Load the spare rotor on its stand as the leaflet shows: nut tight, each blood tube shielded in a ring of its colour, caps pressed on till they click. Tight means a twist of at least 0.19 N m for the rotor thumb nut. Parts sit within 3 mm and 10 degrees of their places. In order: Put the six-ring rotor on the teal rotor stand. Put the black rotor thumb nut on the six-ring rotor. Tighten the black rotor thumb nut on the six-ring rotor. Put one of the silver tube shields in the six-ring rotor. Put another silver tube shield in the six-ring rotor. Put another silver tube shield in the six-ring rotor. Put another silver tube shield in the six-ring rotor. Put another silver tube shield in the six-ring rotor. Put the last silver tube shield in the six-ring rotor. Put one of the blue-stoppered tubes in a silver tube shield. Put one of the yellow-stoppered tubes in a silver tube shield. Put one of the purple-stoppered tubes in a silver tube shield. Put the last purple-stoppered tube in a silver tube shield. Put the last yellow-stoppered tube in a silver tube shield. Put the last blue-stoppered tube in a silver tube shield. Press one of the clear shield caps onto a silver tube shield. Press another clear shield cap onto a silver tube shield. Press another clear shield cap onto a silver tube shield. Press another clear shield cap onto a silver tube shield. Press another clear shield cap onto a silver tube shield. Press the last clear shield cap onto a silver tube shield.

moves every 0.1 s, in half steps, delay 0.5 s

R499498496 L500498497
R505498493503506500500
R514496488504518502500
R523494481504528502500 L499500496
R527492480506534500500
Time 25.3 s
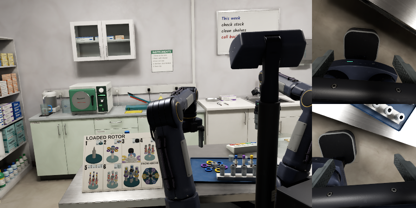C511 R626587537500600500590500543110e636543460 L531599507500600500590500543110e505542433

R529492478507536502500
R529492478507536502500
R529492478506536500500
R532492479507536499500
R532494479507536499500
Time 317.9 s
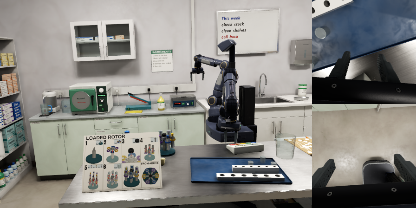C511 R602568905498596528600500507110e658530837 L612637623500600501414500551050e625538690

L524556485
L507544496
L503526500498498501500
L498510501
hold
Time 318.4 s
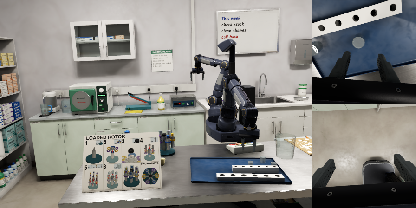C511 R602568905498596528600500507110e658530837 L633646608500600501410499544050e624548677

hold
L501498502
L501506502
L500522503
L500534503
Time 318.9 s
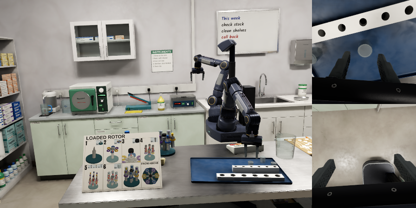C511 R602568905498596528600500507110e658530837 L635654606500600500410500543050e623553671

L498540501
L500538500
L501532502
L501518502
L500506503
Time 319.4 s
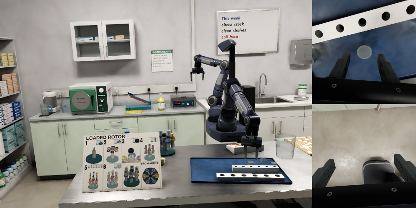C511 R602568905498596528600500507110e658530837 L635658607500600500410500543050e623554670

hold
L500498503500500500460
L500498503500500500460
L501498502500500500460
hold
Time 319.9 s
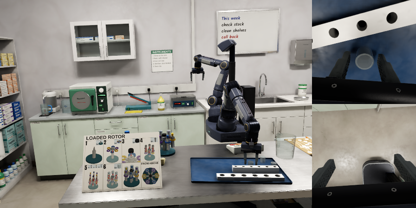C511 R602568905498596528600500507110e658530837 L634666607500600500410500543050e622559667

L501498502500500500460
L498498501500500500468
hold
hold
hold
hold
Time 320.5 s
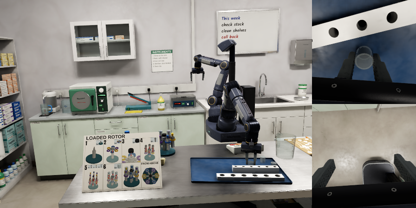C511 R602568905498596528600500507110e658531837 L635666607500600500410500543031e622559667

hold
hold
hold
L500498503
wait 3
L500478503
L497454503
L488428507500502500500
L475412513500504500500
L452414524500506500500
L432426534500508500500
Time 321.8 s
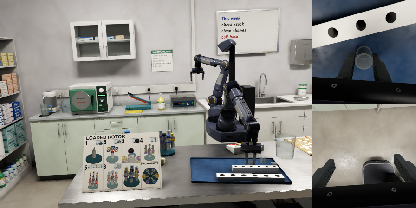C511 R602568905498596528600500507110e658531837 L634666607500600500410500543031e622558667

L416448540500508500500
L408468543502510499500
L400478545502512499500
L401482547500512500500
L402484546500510500500
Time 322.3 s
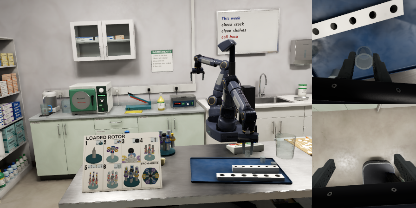C511 R602568905498596528600500507110e658530837 L628648609500600500411500545031e622548676

L401484547501510502500
L400482545501510502500
L400482545500512500500
L398482547500512500500
L402484546501510502500
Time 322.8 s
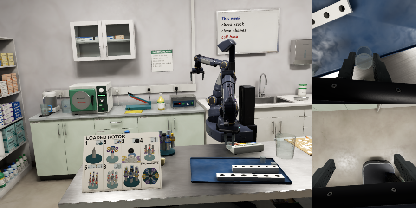C511 R602568905498596528600500507110e658531837 L604638621501600500416501554031e620541687

L404484547501510502500
L401484547498512501500
L401484547498512501500
L401484547500512500500
L401482547500512500500
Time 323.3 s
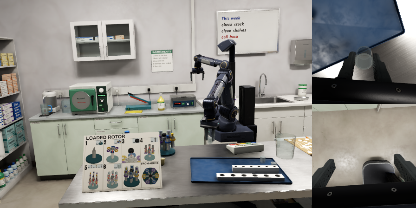C511 R602568905498596528600500507110e658531837 L579634632501600500421501561031e616540691

L402484546500510500500
L402484546501510502500
L401484547501512502500
L404482544500512500500
L404482544498510501500
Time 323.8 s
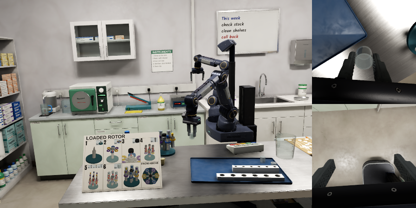C511 R602568905498596528600500507110e658531837 L550630646500600500428500570031e606542692

L402484546500510503500
L410488542501510502500
L429498534500508500500
L445512525498506501500
L470522514498504501500
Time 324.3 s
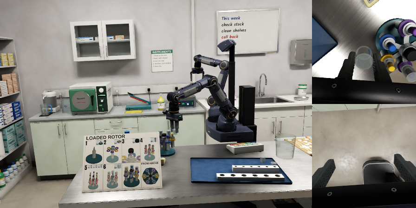C511 R602568905498596528600500507110e658531837 L523626658501600500436500577031e590550695

L488524507
L498514501
hold
hold
hold
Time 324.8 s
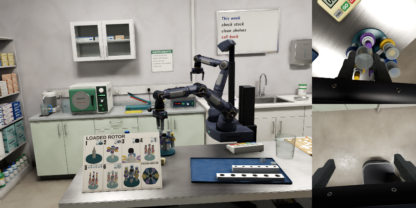C511 R602568905498596528600500507110e658531837 L501625668500600500442500582031e573564699

hold
hold
L504500499
hold
L504498499
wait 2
L501510502
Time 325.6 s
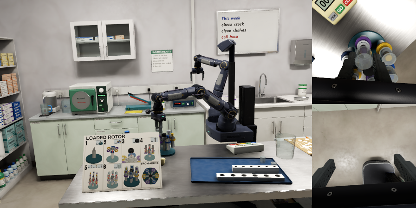C511 R602568905498596528600500507110e658531837 L499628669500600500443500582031e572566699

L501524502
L503532500
L503532500
L503522500
L503514500
L503508500
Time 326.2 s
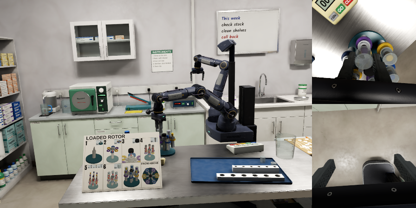C511 R602568905498596528600500507110e658531837 L500629669500600500443500582031e572566699

L501506502
hold
hold
hold
L501498502
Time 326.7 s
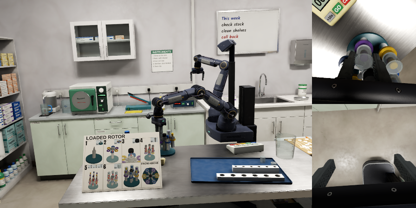C511 R602568905498596528600500507110e658531837 L500636669500600500443500582031e572567698

L500500503
L501500502
L503500500
L504506499
L504510499
L504514499
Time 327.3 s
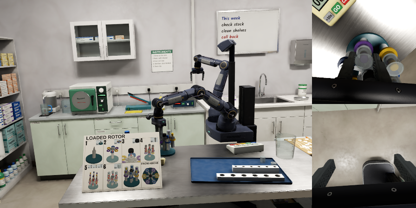C511 R602568905498596528600500507110e658531837 L499637669500600500443500582031e571567698

L503518500
L503520500
L503518500
L504508499502500499500
L504498499
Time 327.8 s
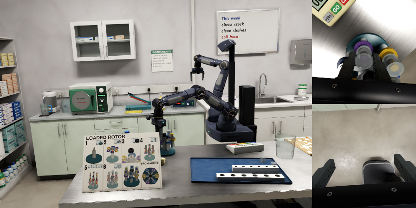C511 R602568906498596528600500507110e658530837 L499638669499600500443500582031e571567698

hold
L503498500
hold
hold
L503498500500500500513
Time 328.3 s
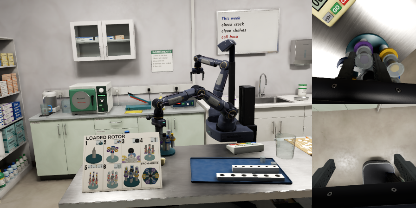C511 R602568906498596527600500507110e658530837 L499638669499600500443500582031e571567698

hold
hold
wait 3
L501496502
L501478502
L503458500
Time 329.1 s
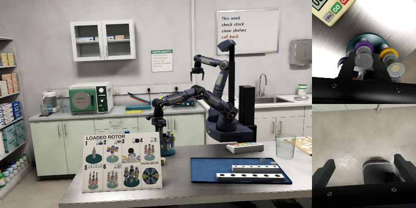C511 R602568905498596528600500507110e658531837 L500638669500600500443500582031e571567698

L512436498500498500500
L526428494500494500506
L551442486500490500500
L577468480500484500500
L593494477500480500500
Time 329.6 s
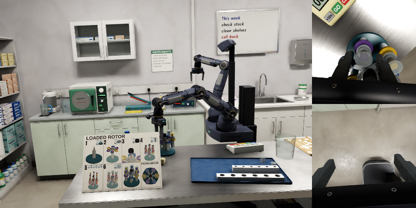C511 R602568905498596528600500507110e658531837 L499635669500600500443500582044e572567698

L603506473500476500500
L607510472500476500500
L609510471502476499500
L606512471502476499500
L607512472500476500500
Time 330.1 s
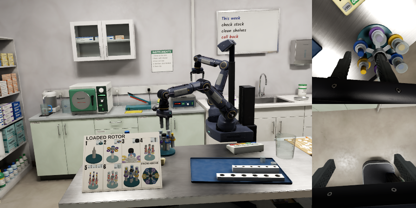C511 R602568905498596528600500507110e658531837 L512622665500600500435500576050e581556698

L606510474499476498500
L607510472499476498500
L606512471500476500500
L606512471502476499500
L605512472502476499500
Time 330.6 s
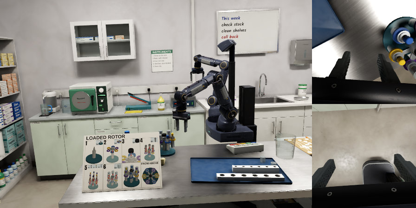C511 R602568905498596528600500507110e658530837 L540626657500600500420500560050e601542696

L605512472500478500500
L607512472500476500500
L605510472500476500500
L605510472499476498500
L605512472499476498500
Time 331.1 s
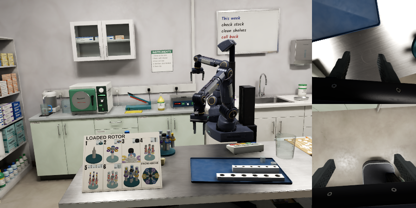C511 R602568905498596528600500507110e658530837 L568629649500600500409500540050e618536697

L605512472500476500500
L605512472500478500500
L605512472502478499500
L606512471500476497500
L603512471499476498500
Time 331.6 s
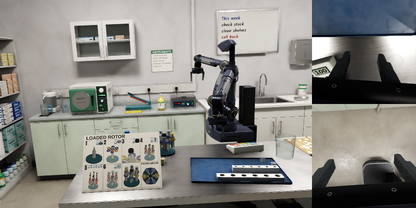C511 R602568905498596528600500507110e658530837 L597633641500600500402500519050e629533699

L605512472500476500500
L605512472500476500500
L605514472499476498500
L596524474499478498500
L590536477500480500500
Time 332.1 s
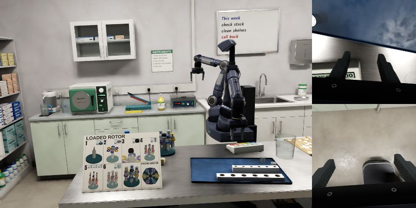C511 R602568905498596528600500507110e658530837 L625636633500600500400500497050e631533698

L567550483500486500500
L539558491499492498500
L517552496499496498500
L506534500
L500516503
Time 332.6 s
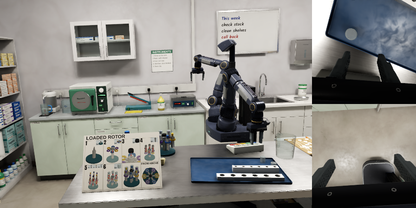C511 R602568905498596527600500507110e658530837 L652642626500600500403500476050e626539688

L500504503
hold
hold
hold
hold
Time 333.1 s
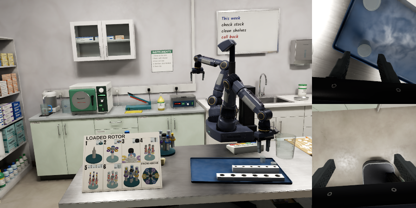C511 R602568905498596528600500507110e658530837 L660654623500600500405500470050e625548676

L497498503
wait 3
L500516500
L500532500
L501540502
L500542503
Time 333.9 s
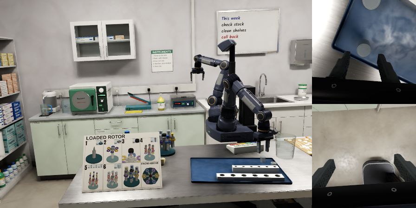C511 R602568905498596528600500507110e658531837 L659654624500600500404500470050e625548676

L500536503
L498526501
L498514501
hold
L501498502
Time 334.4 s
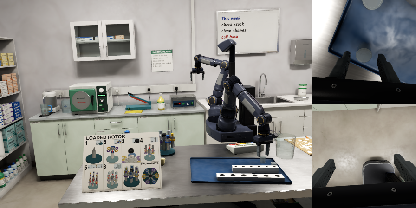C511 R602568905498596528600500507110e658531837 L659661624500600500404500470050e624551673

L501498502500498500460
L501498502500498500460
L501498502500500500460
hold
L498498501500500500460
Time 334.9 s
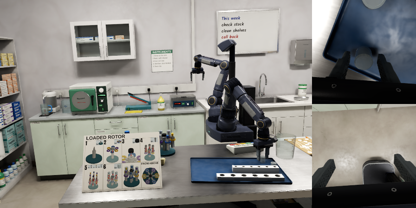C511 R602568905498596528600500507110e658530837 L659666624500600500404500470050e624555670

L498498501500500500467
hold
hold
hold
hold
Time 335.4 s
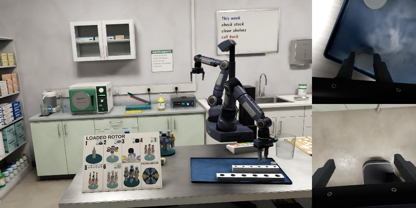C511 R602568905498596528600500507110e658531837 L659666624500600500405500470031e624555670

hold
L500478500
L497456503
L488428507498502501500
L473412512500506500500
L451410520500510500500
L431428530500512500500
L416450537500516500500
L406468540503518500500
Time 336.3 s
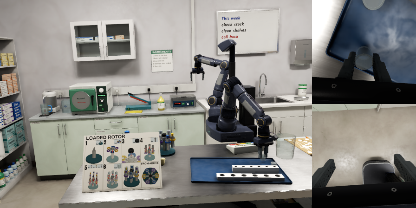C511 R602568905498596528600500507110e658530837 L659663623500600500405500470031e624552672

L400478540503520500500
L397482539500520500500
L397484542500520500500
L399484541501520502500
L399484541501520502500
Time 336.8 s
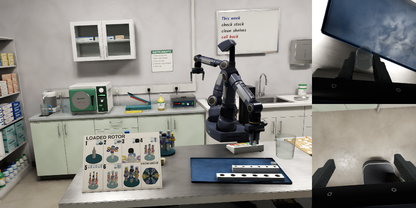C511 R602568905498596528600500507110e658531837 L647643629500600499403500478031e627537691

L399482541501520502500
L401484541500518500500
L399484541500518500500
L397484542500520500500
L399484541501520502500
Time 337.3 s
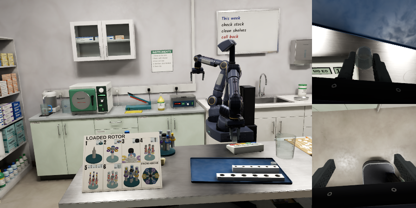C511 R602568905498596528600500507110e658531837 L617637641500600500400500498031e634532701

L401484541501520502500
L400484540501520502500
L400484540498520501500
L399484541498520501500
L401484541501518502500
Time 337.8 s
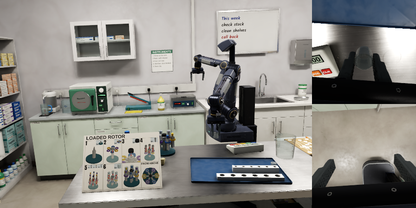C511 R602568905498596528600500507110e658531837 L590632652501600500401501516031e633532702

L401482541501518502500
L399482541500520500500
L401484541500520500500
L403484540501520502500
L409486538500518503500
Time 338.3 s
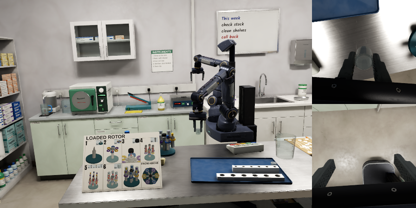C511 R602568905498596528600500507110e658531837 L563628663500600499406500534031e622534700

L426500531498514501500
L447514521500510500500
L469522513
L488524505
L500516503498502501500
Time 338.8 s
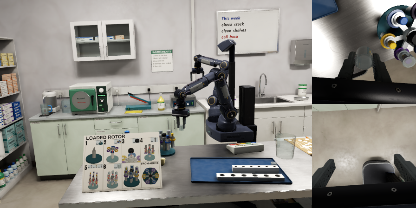C511 R602568905498596528600500507110e658531837 L536624674500600500414500550031e604539700

hold
L503498500
hold
hold
hold
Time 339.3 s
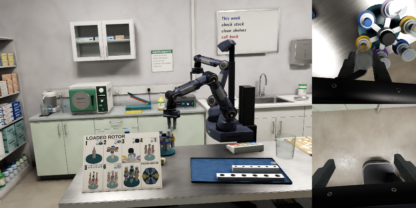C511 R602568905498596528600500507110e658531837 L522628679500600500418500557031e593544701

hold
hold
L504498499
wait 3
L502510499
L500524497
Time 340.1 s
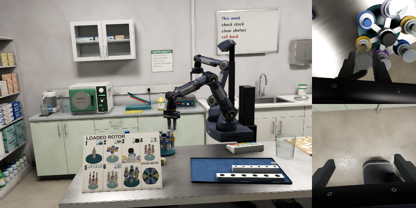C511 R602568905498596528600500507110e658530837 L523628679500600500418500558031e593544701

L500532497
L502532499
L504524499
L503514500
L503508500
L503506500
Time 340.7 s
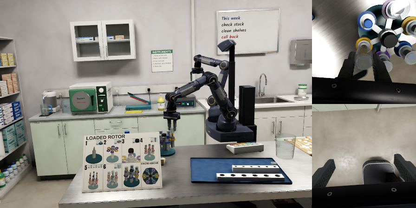C511 R602568905498596528600500507110e658531837 L523631679500600500418500558031e593545701

L503502500
hold
hold
hold
L501506502
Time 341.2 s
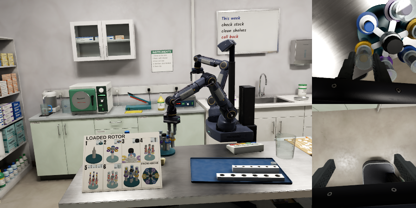C511 R602568905498596528600500507110e658530837 L523637679500600500418500558031e591546700

L503514500
L503516500
L503518500
L503520500502500499500
L503516500
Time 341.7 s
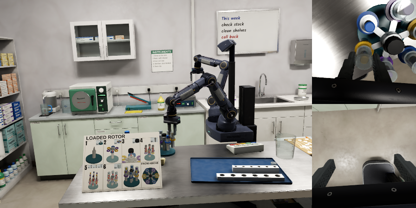C511 R602568905498596528600500507110e658531837 L523637679500600500418500558031e591546700

L503508500
L503498500
hold
L503498500
hold
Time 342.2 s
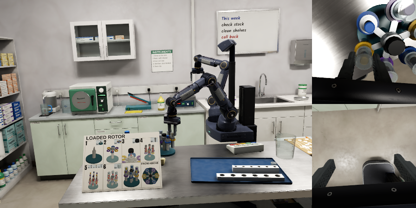C511 R602568906498596527600500507110e658530837 L523638679499600500418500558031e590547700

hold
hold
L501498502500500500513
hold
hold
